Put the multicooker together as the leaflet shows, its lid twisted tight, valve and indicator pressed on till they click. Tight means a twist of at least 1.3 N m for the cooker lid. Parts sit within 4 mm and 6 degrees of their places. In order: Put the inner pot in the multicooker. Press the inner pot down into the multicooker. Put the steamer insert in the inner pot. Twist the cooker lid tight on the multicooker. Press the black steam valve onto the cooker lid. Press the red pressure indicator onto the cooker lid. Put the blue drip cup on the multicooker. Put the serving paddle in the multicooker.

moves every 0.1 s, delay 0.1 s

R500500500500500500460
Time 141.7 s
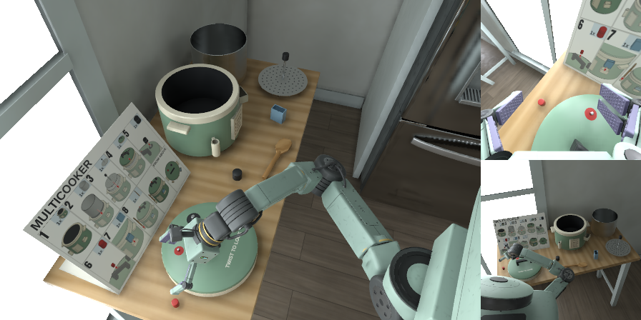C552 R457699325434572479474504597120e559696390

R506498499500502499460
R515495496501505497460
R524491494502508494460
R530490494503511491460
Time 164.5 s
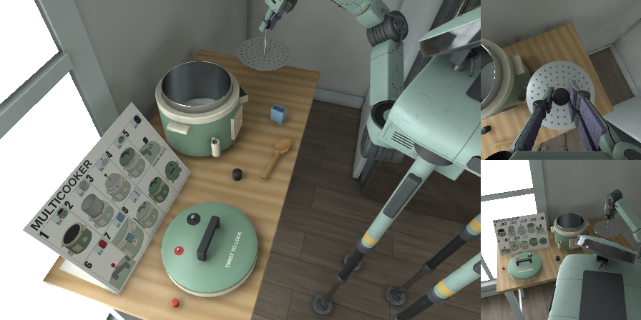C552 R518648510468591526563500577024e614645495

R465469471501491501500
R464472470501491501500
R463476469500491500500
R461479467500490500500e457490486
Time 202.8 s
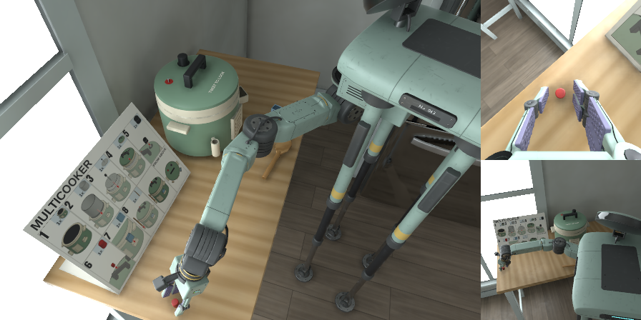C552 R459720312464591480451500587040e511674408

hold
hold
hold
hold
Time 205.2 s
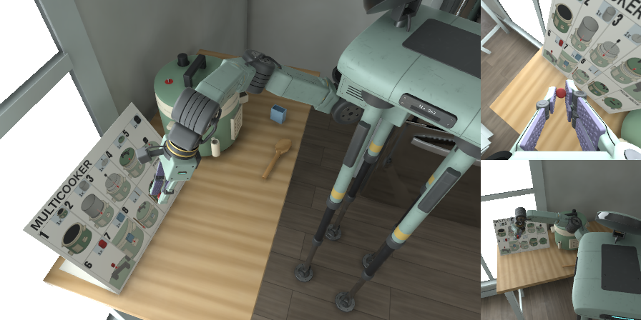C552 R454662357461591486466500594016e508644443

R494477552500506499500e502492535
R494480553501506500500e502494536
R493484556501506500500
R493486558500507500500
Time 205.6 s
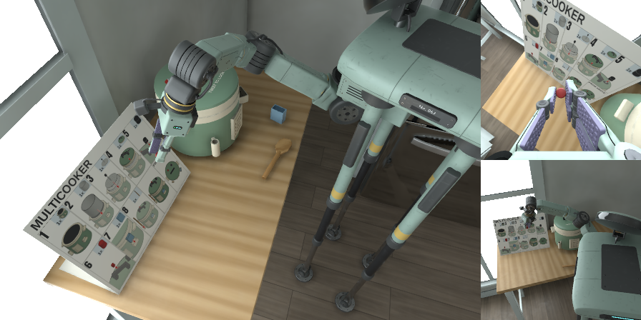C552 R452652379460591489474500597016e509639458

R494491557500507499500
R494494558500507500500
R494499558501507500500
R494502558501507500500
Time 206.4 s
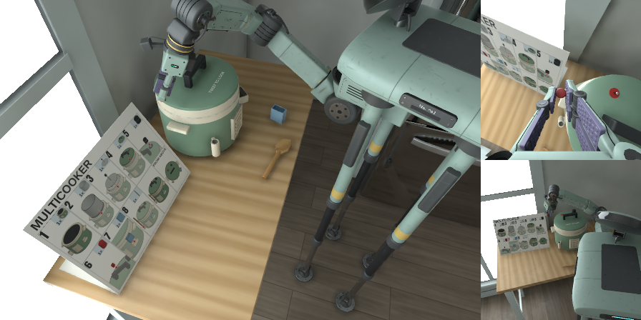C552 R447649428459591497493500600016e516640493

R497510556501505500500
R498510551500504499500
R499508540
R499505527
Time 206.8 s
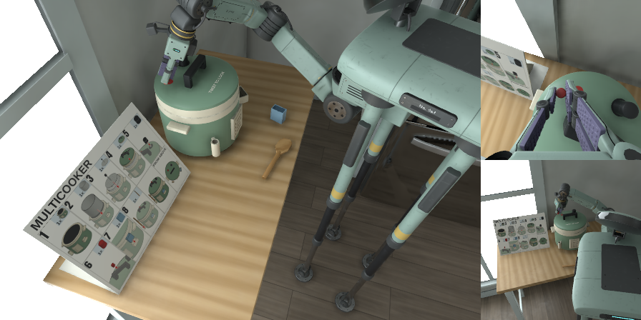C552 R446653451458591500500500600016e522645508

R500502513501500500500
R500501505
hold
hold
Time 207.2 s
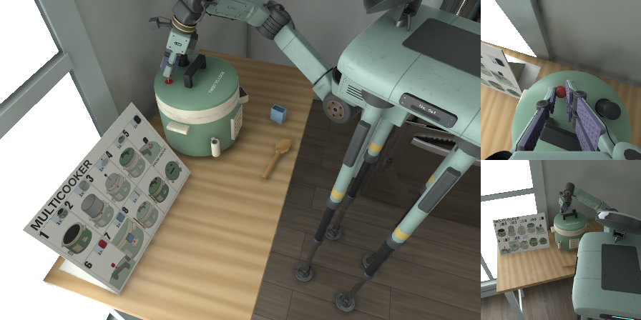C552 R445655458459591500501500600016e524647512

hold
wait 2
R499501499
R499503498
R499506499
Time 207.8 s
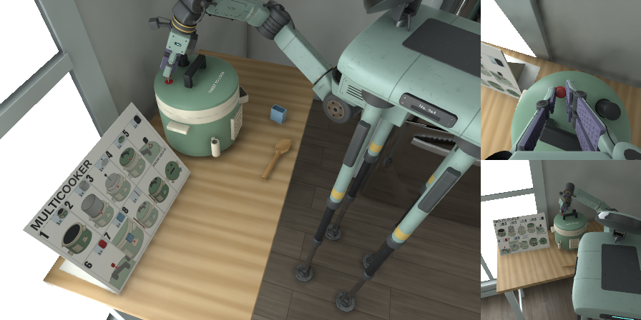C552 R445655458459591501501500600016e524647512

R500509500
R500510500499500500500
R500510500
R500507500
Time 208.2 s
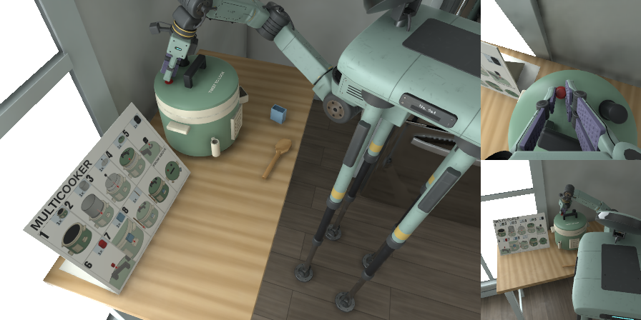C552 R445659458459591500501501600016e524649513

hold
hold
R499503500500500499500
R499505500500500498500
R499508500
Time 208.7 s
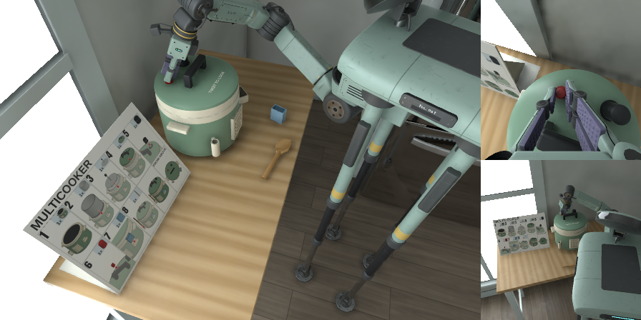C552 R445659458459591500501501600016e524650514

R499510500501500498500
R498512500
R498513501500500497500
hold
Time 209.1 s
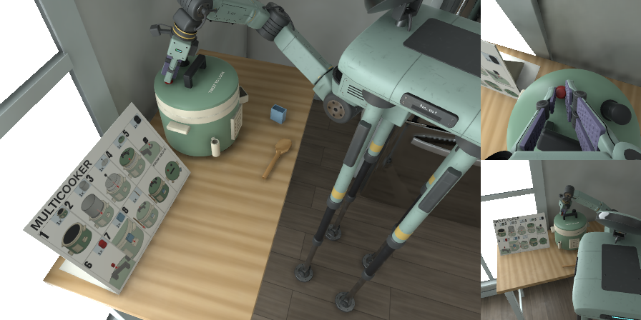C552 R445660458459591500501500600016e524649514

hold
R499507501501500499500
R500502500501500500500
R500499501
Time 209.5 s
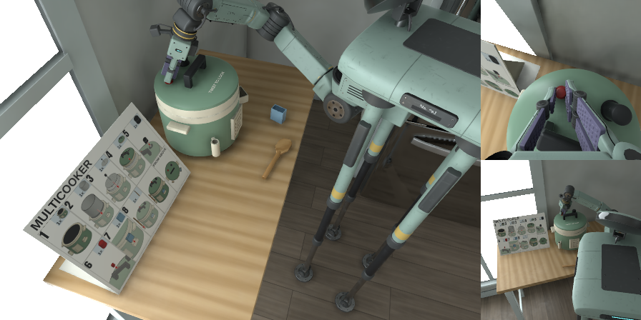C552 R445660458459591500501501600016e524650514

R500497501
hold
hold
R500496500500500501516
hold
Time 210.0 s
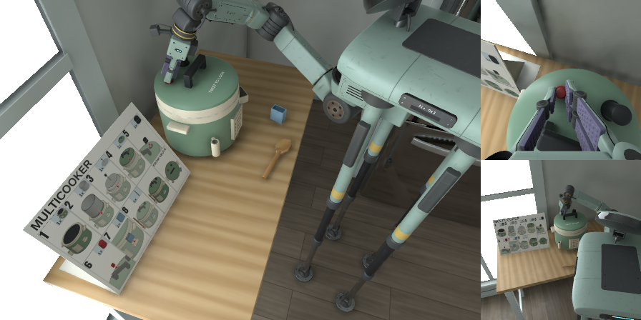C552 R445660458460591500501501600016e524649514

hold
R501500500501500500500
R500501500
hold
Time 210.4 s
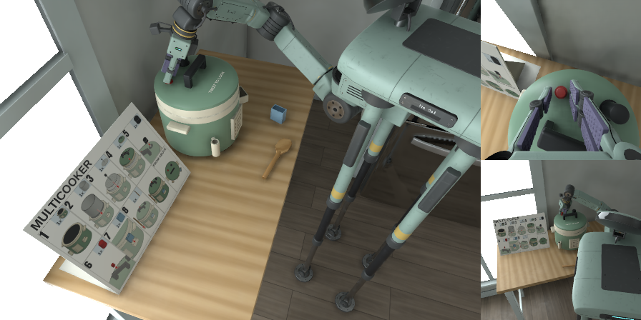C552 R445659458459591500501501600032e525649514

hold
hold
R505490500500500500540
R508478500500500500540
R506464500500499501540e501484488
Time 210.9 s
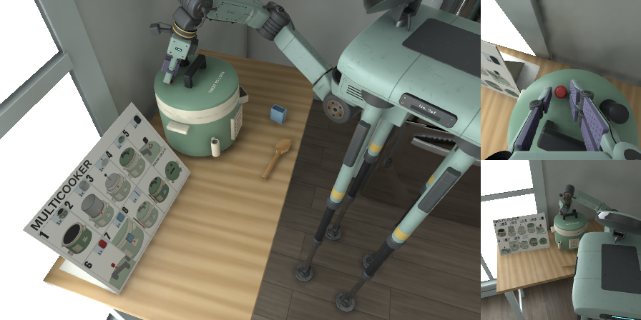C552 R446658458459591500501500600033e525648514

R500458500500499501536e499481482
R495464500500499501500e498482482
R493474500
R495487500
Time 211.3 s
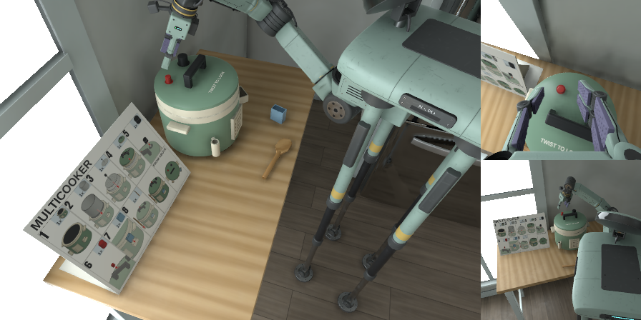C552 R447642458458591499500500600064e525641507

hold
hold
hold
B497500502
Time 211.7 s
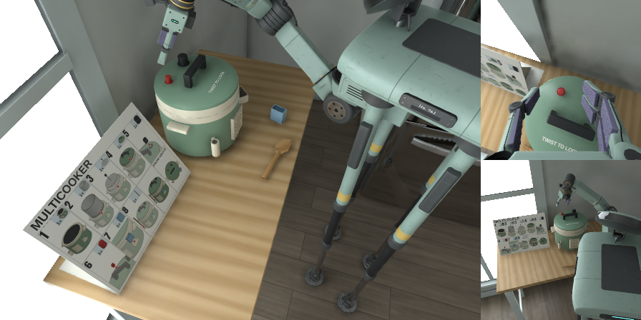C552 R445639458458591499499500600074e525639505

B490498506
B480496513
B469493520
B459490527
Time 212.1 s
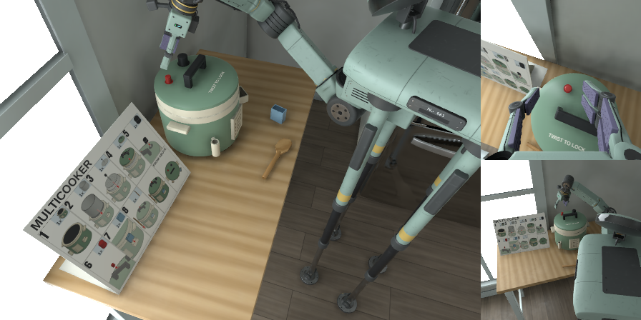C552 R449639451458591498497501600074e527639501

B451488533
B444486538
B438484541
B434483544
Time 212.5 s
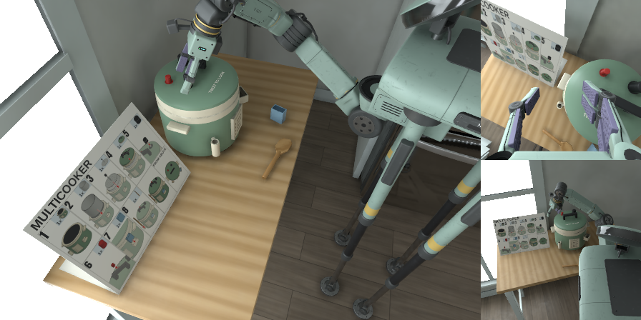C552 R466639423458591494487500599074e537639483

B433483545
B433483545
B434483545
B436484544
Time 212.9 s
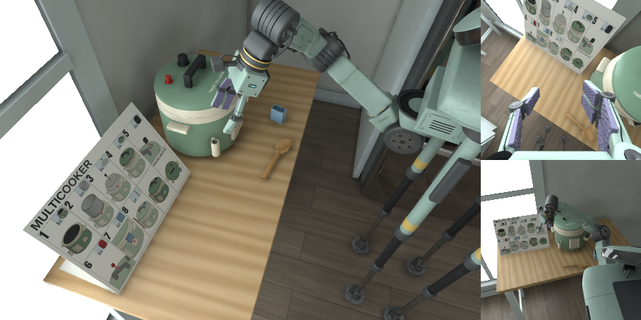C552 R494639389459591489474500597074e556639458

B442485540
B447487536
B454489530
B463491524
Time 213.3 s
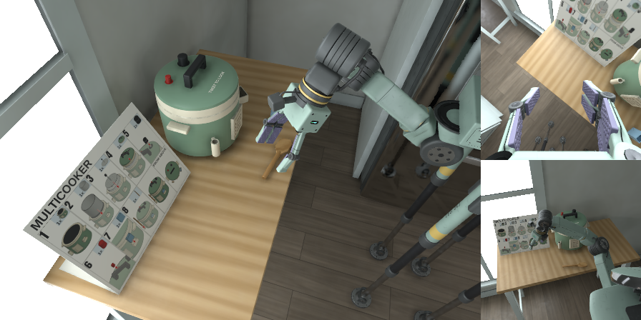C552 R521639363461591484464500593074e575639438

B474494517
B485496511
hold
hold
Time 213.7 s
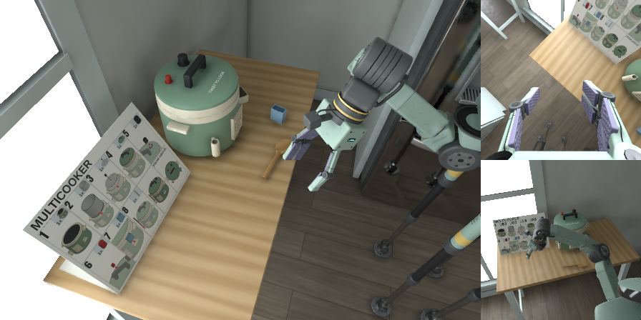C552 R533639353461591483459500591074e586639429

hold
hold
hold
hold
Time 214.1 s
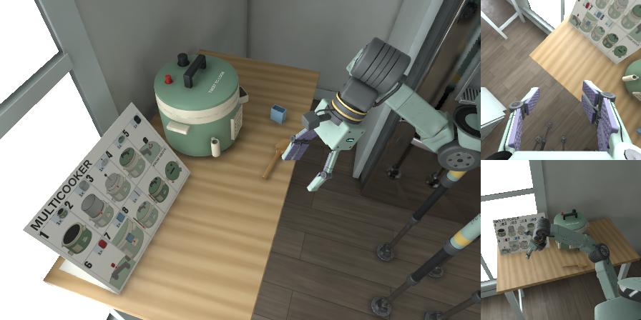C552 R532639354461591483459500591074e585639429

hold
R501504510
R502508521500499500500
R502514534500497500500
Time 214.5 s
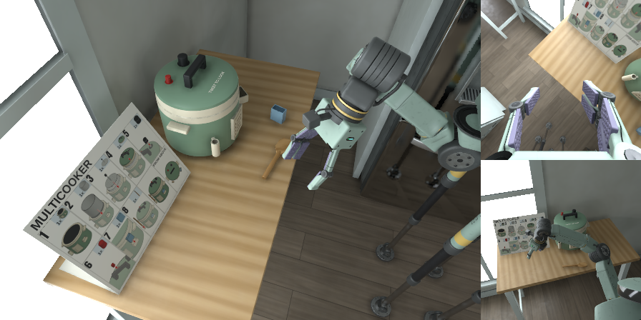C552 R532640356461591483459500591074e586639431

R502518543500494500500
R503520547500489500500
R503520548500486499500
R504521548500486499500e515523545
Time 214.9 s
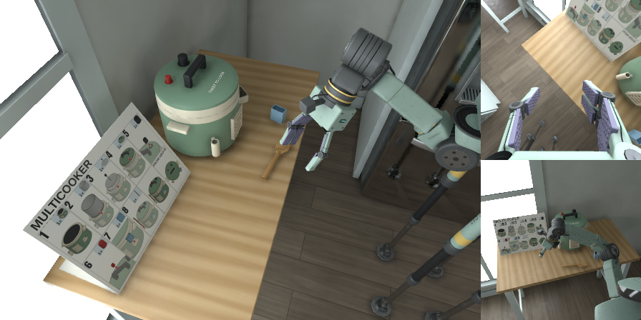C552 R533647374463590478449500586074e587647448

R504522549501488499500e521519544
R504521549501491499500e527513543
R503521549500493499500e527515539
R503522550500494500500e532512538
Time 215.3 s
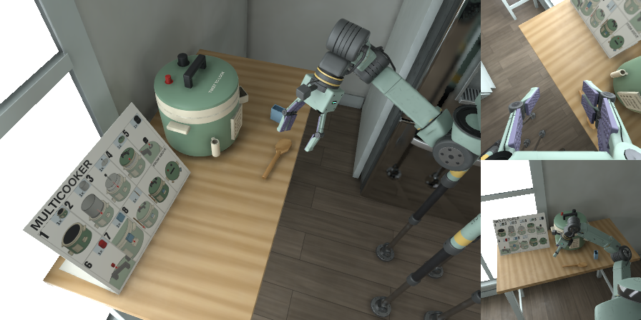C552 R535656394467591473436500577074e596656466

R503523551500494500500e530516534
R504521550501494499500e531511529
R504522550500495499500e532512527
R503522550500495500500
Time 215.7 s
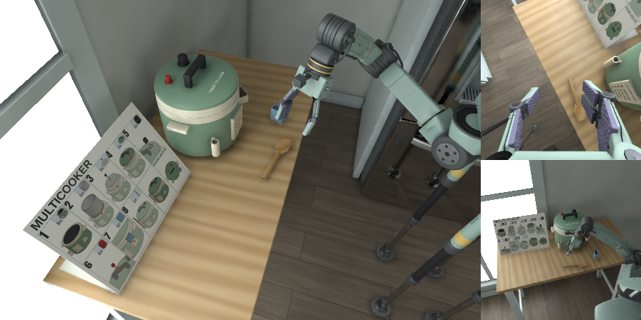C552 R536665415470591470429500571074e608662481

R503522551500495500500
R503523550501496500500
R503523549501496499500e524514515
R503523550501496499500e527509514
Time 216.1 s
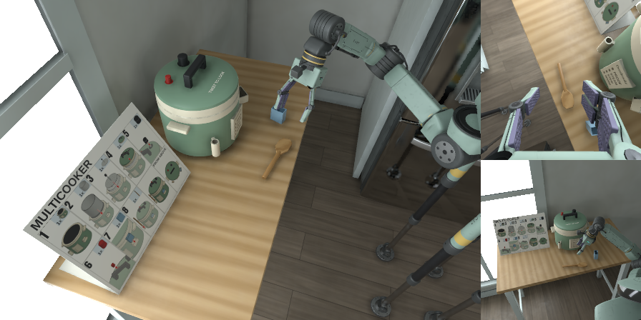C552 R538675436472590468425500566074e619670490

R503523550500496500500e523512512
R503524550500497500500e518517510
R502524549500497500500e516517508
R502524548501497500500e513513506
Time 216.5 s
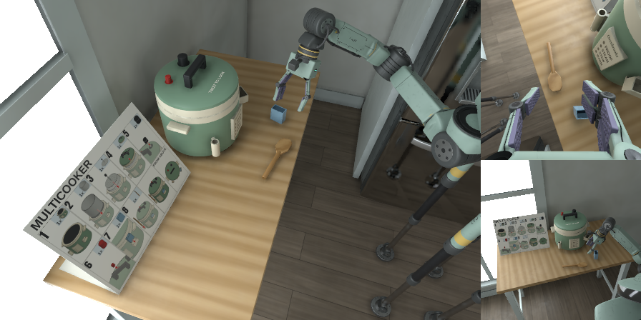C552 R539685458474590466421501562074e629676495

R502524547501497500500e516504506
R502525545501497500500e515501505
R502524542501497500500
R500521530
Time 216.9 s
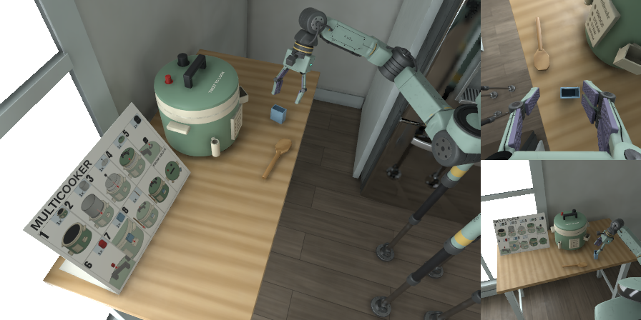C552 R540695477476591465418500558074e635679498

R499516518500499500500
R499509507
hold
hold
